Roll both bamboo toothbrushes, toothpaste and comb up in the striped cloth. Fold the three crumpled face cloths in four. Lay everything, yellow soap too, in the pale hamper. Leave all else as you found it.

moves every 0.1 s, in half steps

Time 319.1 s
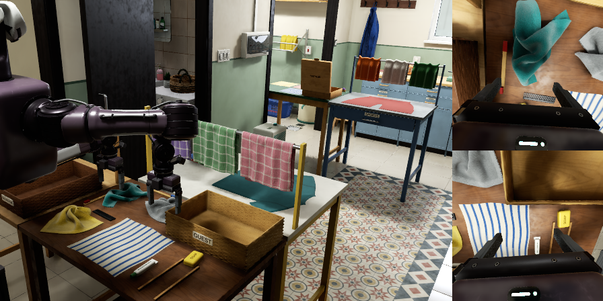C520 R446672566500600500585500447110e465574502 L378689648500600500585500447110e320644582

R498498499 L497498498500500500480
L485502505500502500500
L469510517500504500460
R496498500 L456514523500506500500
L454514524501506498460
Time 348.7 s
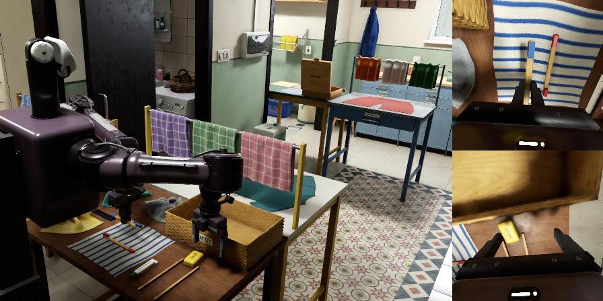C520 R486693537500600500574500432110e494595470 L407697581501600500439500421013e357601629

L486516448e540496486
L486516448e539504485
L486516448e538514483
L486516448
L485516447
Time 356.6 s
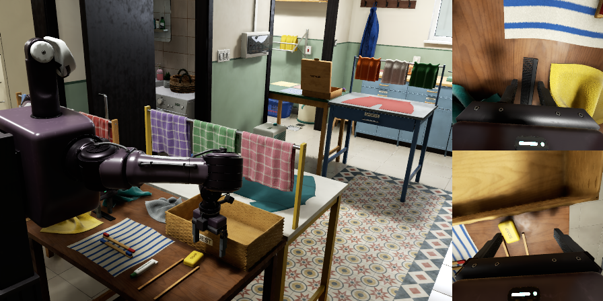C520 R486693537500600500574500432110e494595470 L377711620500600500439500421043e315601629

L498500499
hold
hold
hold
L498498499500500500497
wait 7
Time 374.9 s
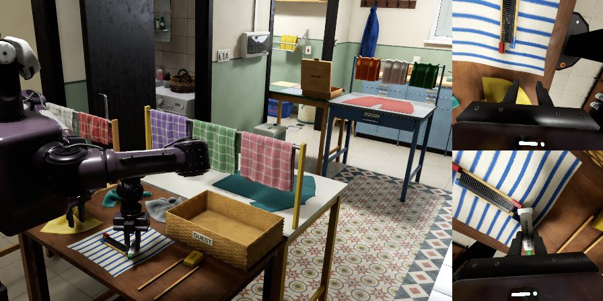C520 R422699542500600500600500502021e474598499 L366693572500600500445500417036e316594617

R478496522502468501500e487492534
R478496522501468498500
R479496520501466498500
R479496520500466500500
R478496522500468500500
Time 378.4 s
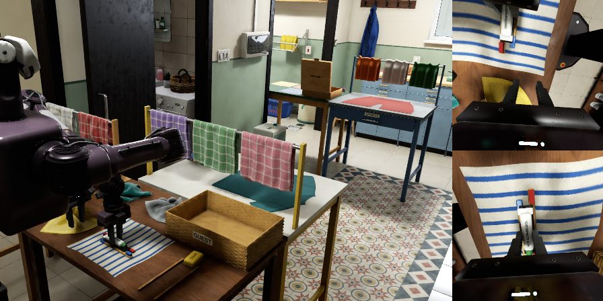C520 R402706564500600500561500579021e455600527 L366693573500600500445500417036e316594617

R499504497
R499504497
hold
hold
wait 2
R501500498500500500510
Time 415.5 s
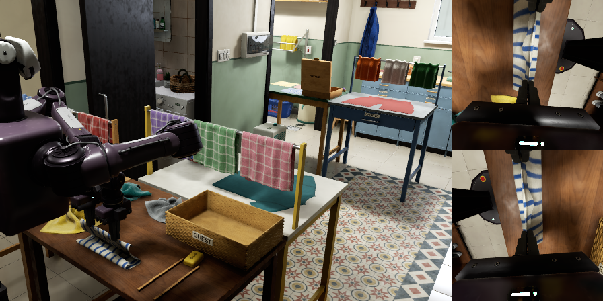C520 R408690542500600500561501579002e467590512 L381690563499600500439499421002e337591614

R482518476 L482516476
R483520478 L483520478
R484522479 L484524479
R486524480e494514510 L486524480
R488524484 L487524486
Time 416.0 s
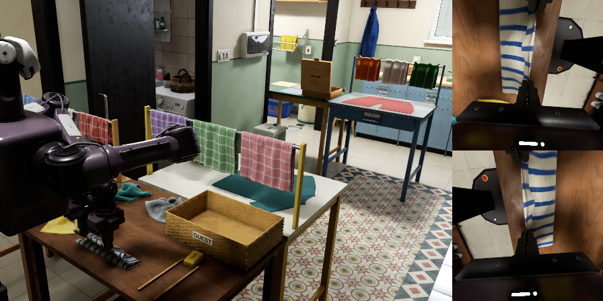C520 R403696536500600499561501579002e465594515 L376696557499600500439499421002e340596613

R490524490 L488524488
R490526490 L493524489
R492528491 L493528489
R496534491 L493534492
R495538493 L494538494
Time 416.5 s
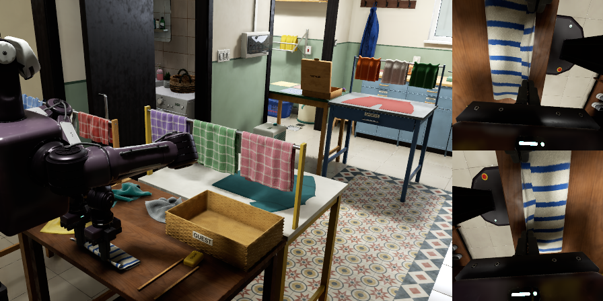C520 R401703534500600499561501579002e464600517 L374703555499600500439499421002e342602612

R498534496 L498534496
R501526498 L500526500
L498514499
R498502499 L498502499
hold
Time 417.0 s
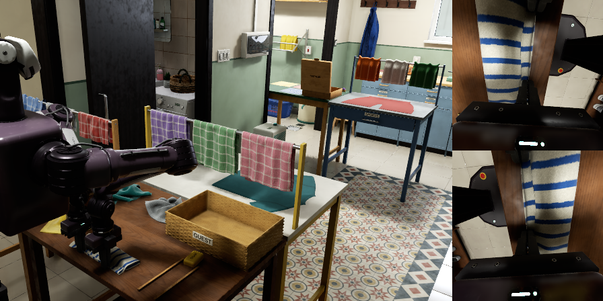C520 R401710534500600500561501579002e463604517 L374710555499600500439499421002e342606612

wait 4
R498500499
hold
hold
R497500498500500500510 L498500496501500498510
R496500495500500500508 L496502495501500498508
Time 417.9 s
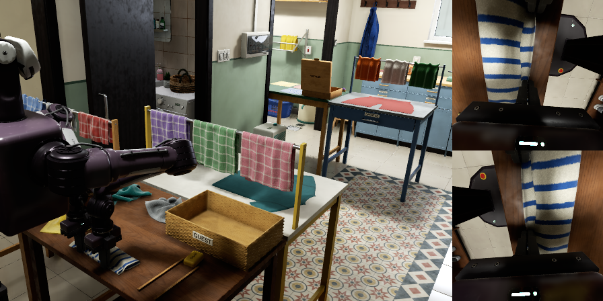C520 R401710534500600500561501579002e463605518 L374710555500600500439500421002e342606612

R496500495 L496502495
R496500495501500498513 L497502494500502500513
R497500494 L497500494
R495500493500502500510 L496500495501500498508
L496500495
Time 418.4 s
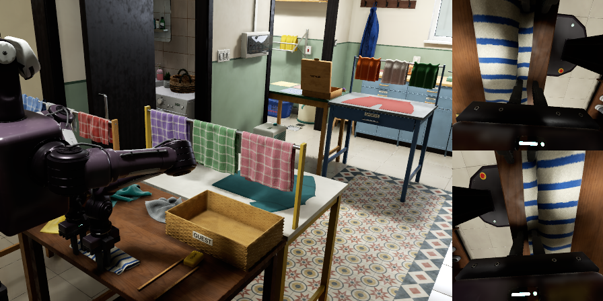C520 R400710532500600500562500579019e463605518 L373710554501600500438501421020e343607611

R494500494 L495500493
R493500492 L492500491
R491500488e497498505 L491500488
R489498487 L491500488
R491498488 L489500487
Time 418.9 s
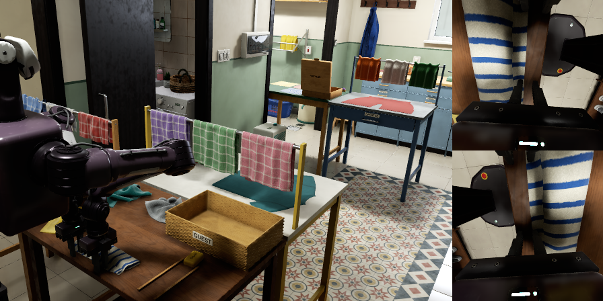C520 R398710530500600500562500579019e462606519 L371710551501600500438501421020e343608611

R489500487 L489498487
R489500487 L489498487
R489500487 L489500487
R489500487 L489500487
R489500487 L490500485
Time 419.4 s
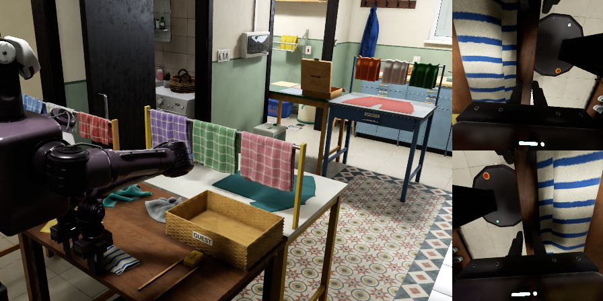C520 R395710527500600500562500579019e461607520 L369710548501600500438501421020e345610610

R490498485 L490500485
R488498484 L489498487
R489498487500500500503 L489498487500500500503
R492494491 L491494488
R495490493500500500505 L493490492500500500504
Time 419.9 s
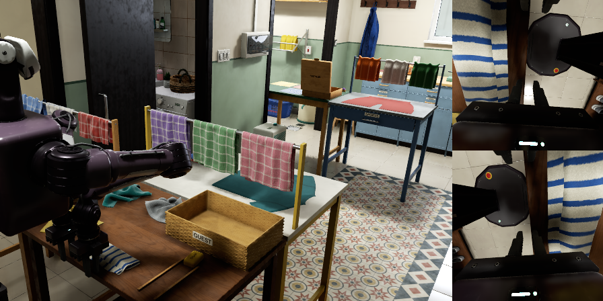C520 R393710523500600500562500579023e459609522 L366710544501600500438500421024e346611609

R495488493 L495488493
R494488494 L496488495
L498492496
hold
hold
hold
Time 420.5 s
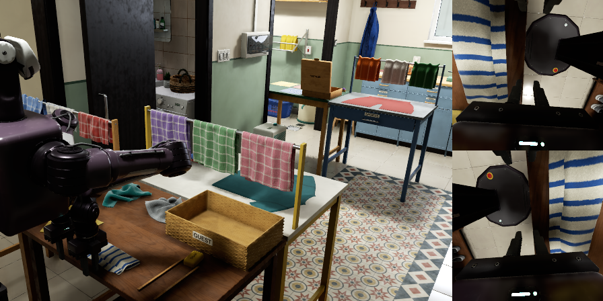C520 R392708523500600500562500579024e459608522 L365708544501600500438500421024e347610609

R501486503500500500508 L492484509500500500503
R503474506500500500516 L486470520500500500507
R502470508 L486466524
R502472513501500498525 L484468523
R502480524e502476504 L482472531
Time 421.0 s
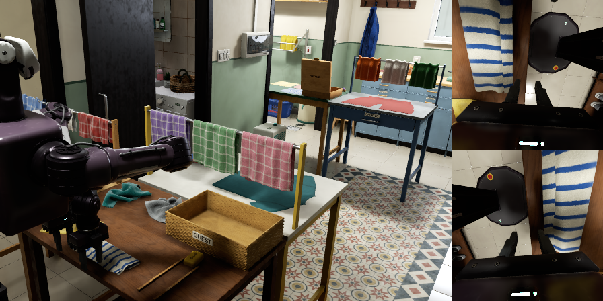C520 R393702525500600500562500579049e460603522 L363701549501600500438500421031e340604613

R503488539500500500510e502478504 L479478541
R503494546 L478482545
R503494546500500500510 L477482544
R503492546 L478480542
R503494543502500501509 L478480542
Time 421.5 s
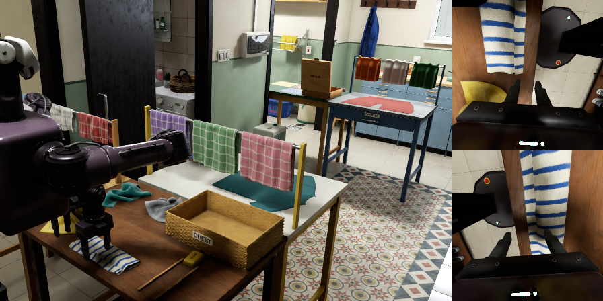C520 R394700538500600500562500579069e459600523 L357696561501600500438500421031e319597617

R504494544 L479480543
R504494544500500500510 L479480543
R504492544 L478480542e425478489
R505494542 L479482541
R503500527 L483488534
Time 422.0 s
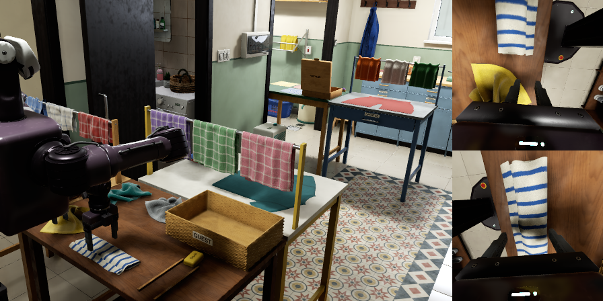C520 R395698550500600500562500579088e457598525 L351690574501600500438500421031e297591615

R500506512 L483492525
R500510504 L485494521
R500510504 L483496520
R500510504 L483496520
R500510504 L484494519
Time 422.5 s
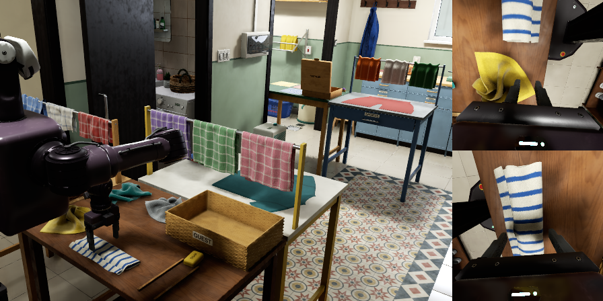C520 R395701553500600500562500579088e456600526 L346689580501600500438500421031e285592611

L491496511
hold
hold
hold
hold
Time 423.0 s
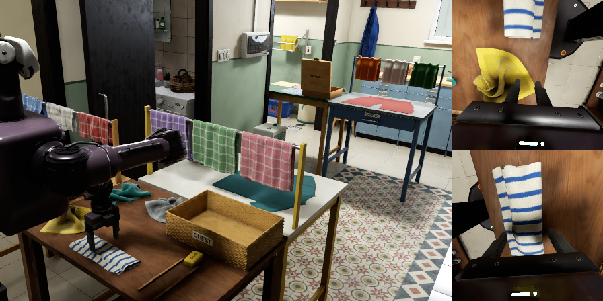C520 R395702554500600500562500579088e456600527 L345689583501600500438500421031e282592610

hold
R504502505500500500505
R509506512500498500510
R513508514
R513506514500500500516
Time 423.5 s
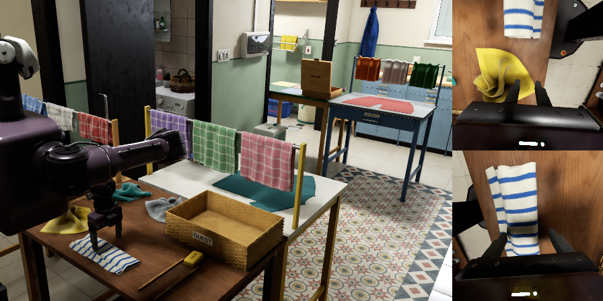C520 R397703556500600500561500579088e456601527 L345689583501600500438500421031e282592610

R511506513e499496502
R511506513502500501508
R513506514
R512508512
R504508505
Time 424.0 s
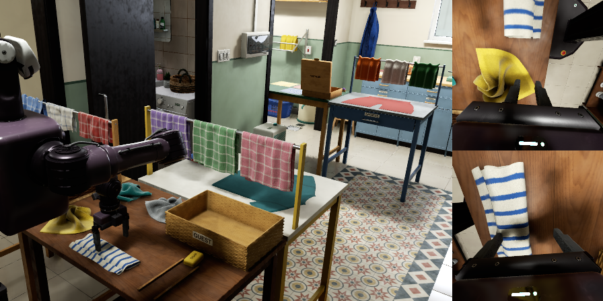C520 R400705561500600500561500579109e456601526 L345689583501600500438500421031e283592610

R499508497
R497510494501500498500
R497510494
R497508494
R498506492
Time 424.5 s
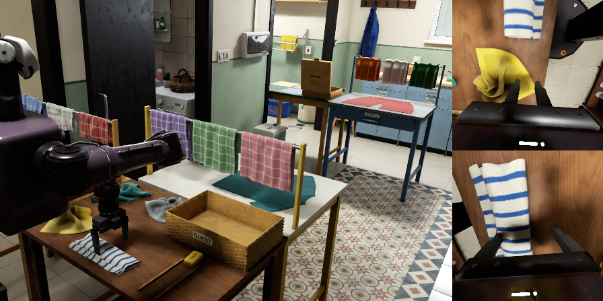C520 R399708560500600500561500579109e455602527 L345689583501600500438500421031e282592610

R496504491
R496504491
R498506492
R498506492
R494504490
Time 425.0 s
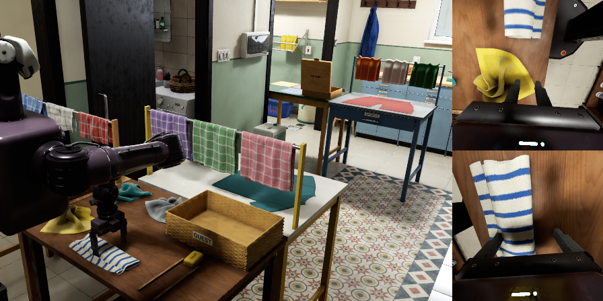C520 R398710558500600500561500579109e455604527 L345689583501600500438500421031e283592610

R492502486
R493502484
R493502484
R493502484
R491500483
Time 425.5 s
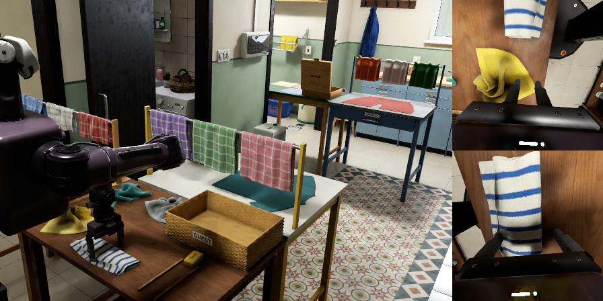C520 R396710555500600500561500579109e454605527 L345689583501600500438500421031e283592610

R491500483
R490500485
R491500483
R493498484
R496498491
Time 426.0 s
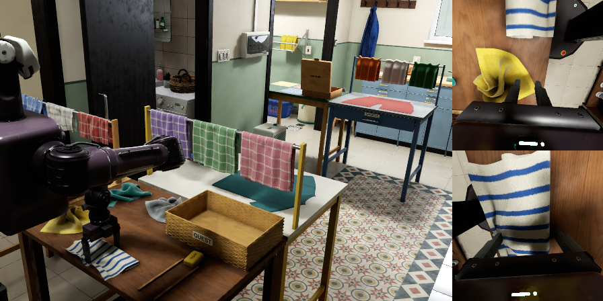C520 R394710551500600500561500579109e454606527 L345689583501600500438500421031e283592610

hold
hold
hold
R499500497
Re498494503
hold
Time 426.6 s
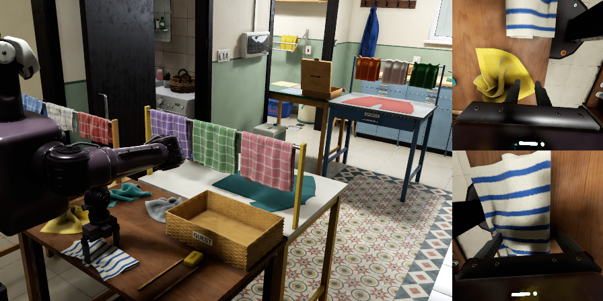C520 R394711551500600500561500579109e454606528 L345689582500600500438500421031e282592610

R501494498
R503490499500500500494
R503492502
R503496502
R503500502
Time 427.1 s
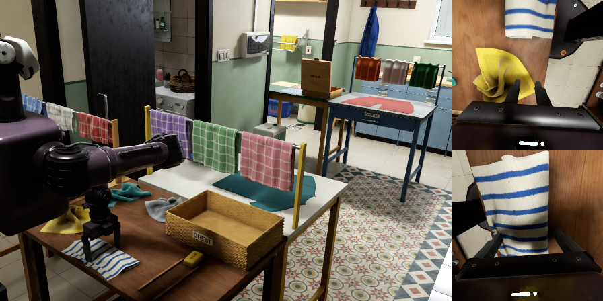C520 R394709552500600500561500579104e454604527 L345689582501600500438500421031e282592609

R503500502
R503500502500500500494
R505500503
R503502502500500500494
hold
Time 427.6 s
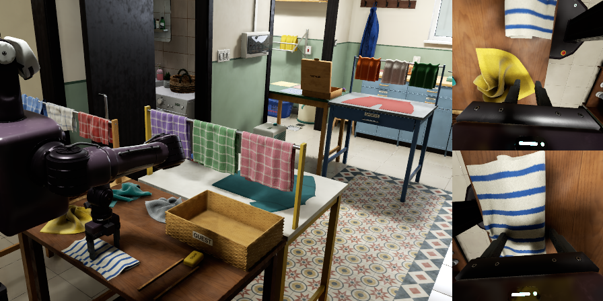C520 R395710553500600500561500579091e454604527 L345689583501600500438500421031e282592609

R499502497500500500494
R499504497
R501502498502500501493
hold
R501498498500500500500
